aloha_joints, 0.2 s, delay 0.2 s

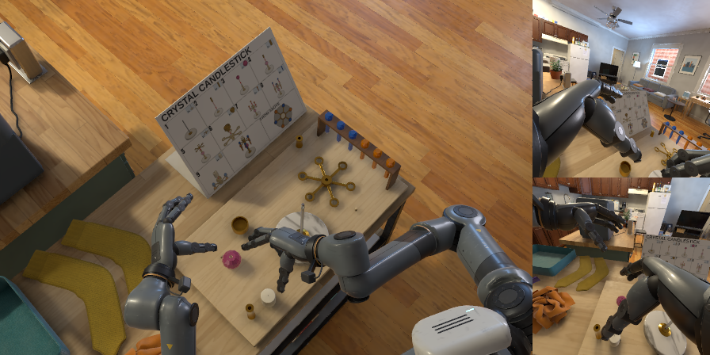R joints 47 31 -55 135 24 -83 93, 440 118 1072, 0 55 -83, 99 13 9, 96, tips 17 -13 122, 29 106 123, 6 107 125, -13 40 66. L joints 8 49 9 127 76 -50 42, 570 209 1142, 22 -82 -53, -94 -4 -33, 96, tips 17 13 122, 29 -106 124, 6 -107 125, -18 -107 121. Torso joints 656. Camera 68 270 2229, 43 -20 -88, -48 -88 -4
[0.145, 0.854, 0.156, 2.214, 1.326, -0.880, 0.740, 1.00, 0.017, 0.013, 0.122, 0.029, -0.106, 0.124, 0.006, -0.107, 0.125, -0.018, -0.107, 0.121, 0.816, 0.540, -0.955, 2.355, 0.416, -1.441, 1.629, 1.00, 0.017, -0.013, 0.122, 0.029, 0.106, 0.123, 0.006, 0.107, 0.125, -0.013, 0.040, 0.066, 0.656]

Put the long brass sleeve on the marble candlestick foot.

[0.145, 0.854, 0.156, 2.214, 1.325, -0.880, 0.741, 1.00, 0.017, 0.013, 0.122, 0.029, -0.106, 0.124, 0.006, -0.107, 0.125, -0.018, -0.107, 0.121, 0.845, 0.513, -0.982, 2.367, 0.447, -1.534, 1.740, 1.00, 0.017, -0.013, 0.122, 0.029, 0.106, 0.124, 0.006, 0.107, 0.125, -0.013, 0.040, 0.066, 0.656]
